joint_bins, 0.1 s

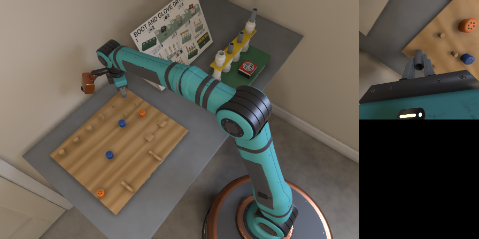R joints -16 24 83 0 73 -60, 856 220 61, 0 0 -100, -97 25 0, 20. Base. Camera 156 432 989, 40 -30 -87, -60 -80 0

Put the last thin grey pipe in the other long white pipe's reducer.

128 128 127 128 129 128 24 128 128 128
